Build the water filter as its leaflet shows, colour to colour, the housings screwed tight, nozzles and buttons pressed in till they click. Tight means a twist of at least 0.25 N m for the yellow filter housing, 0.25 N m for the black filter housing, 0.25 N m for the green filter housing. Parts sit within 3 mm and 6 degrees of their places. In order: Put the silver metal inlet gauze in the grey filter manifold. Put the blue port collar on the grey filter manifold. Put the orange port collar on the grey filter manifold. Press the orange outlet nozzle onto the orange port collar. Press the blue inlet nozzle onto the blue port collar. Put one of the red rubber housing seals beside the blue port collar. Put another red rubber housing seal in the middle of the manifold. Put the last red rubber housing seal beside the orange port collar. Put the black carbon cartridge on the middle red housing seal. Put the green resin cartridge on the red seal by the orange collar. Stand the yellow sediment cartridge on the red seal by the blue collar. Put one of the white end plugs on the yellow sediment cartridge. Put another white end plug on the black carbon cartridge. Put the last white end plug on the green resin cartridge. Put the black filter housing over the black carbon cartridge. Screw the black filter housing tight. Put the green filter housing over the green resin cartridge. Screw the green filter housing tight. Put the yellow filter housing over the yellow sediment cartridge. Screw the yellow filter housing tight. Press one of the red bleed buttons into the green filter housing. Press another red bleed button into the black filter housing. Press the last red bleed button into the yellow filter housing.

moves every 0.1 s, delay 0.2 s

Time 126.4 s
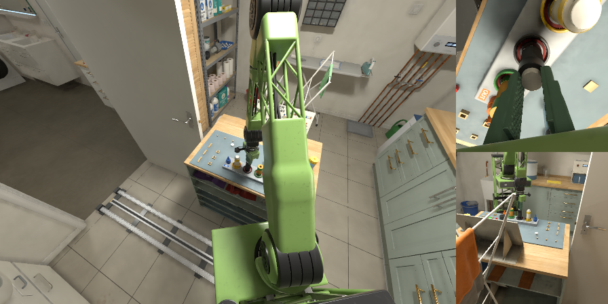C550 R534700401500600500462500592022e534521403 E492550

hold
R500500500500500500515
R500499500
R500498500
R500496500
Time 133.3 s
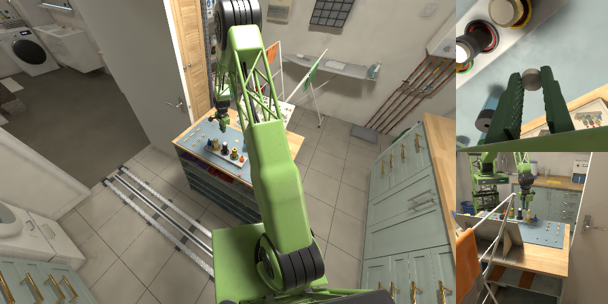C550 R493692462500600500443500582022e506529407 E492550

B459455517
B462459516
B465464514
B469469512
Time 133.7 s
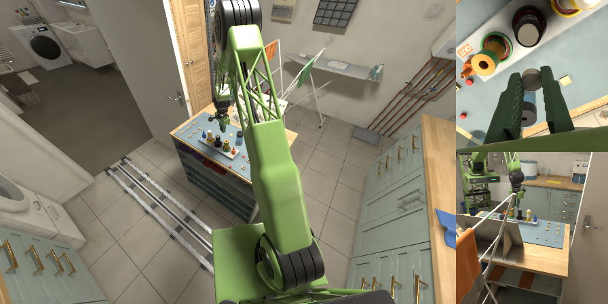C550 R493692462500600500443500582022e507529407 E492550

B474475510
B480480508
B486486505
B492493503
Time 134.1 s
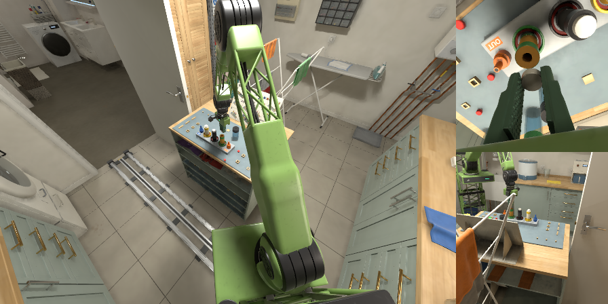C550 R493691463500600500443500582022e508529405 E492550

hold
hold
hold
hold
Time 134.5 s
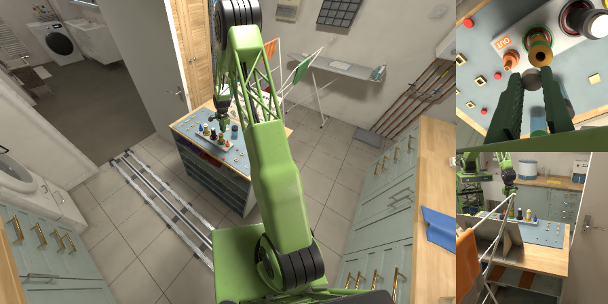C550 R493692462500600500443500582022e508529405 E492550

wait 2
R498496501
R495493502
R492502503
R491512504
